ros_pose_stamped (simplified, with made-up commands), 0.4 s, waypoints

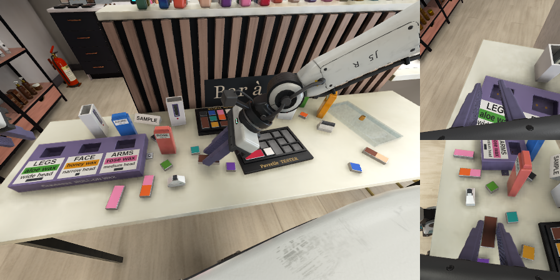R 401 -120 53, 22 52 -83, 92 -39 0, 28. L 591 352 117, 60 12 -79, 20 -98 0, 35. Base. Camera 144 -28 430, 62 -24 -75, -35 -94 0
right_pose: {position: {x: 0.4007, y: -0.1203, z: 0.0534}, orientation: {x: -0.798, y: -0.526, z: -0.247, w: 0.161}}
right_gripper: {position: 0.0280}
left_pose: {position: {x: 0.5914, y: 0.3524, z: 0.1169}, orientation: {x: -0.941, y: -0.093, z: -0.324, w: 0.033}}
left_gripper: {position: 0.0350}
base: {forward: 0.0000, left: 0.0000, turn_left: 0.000}

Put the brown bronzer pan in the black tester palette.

right_pose: {position: {x: 0.4056, y: -0.2382, z: 0.0687}, orientation: {x: -0.902, y: -0.316, z: -0.279, w: 0.097}}
right_gripper: {position: 0.0237}
left_pose: {position: {x: 0.5913, y: 0.3524, z: 0.1169}, orientation: {x: -0.941, y: -0.093, z: -0.324, w: 0.033}}
base: {forward: -0.0002, left: 0.0000, turn_left: 0.000}
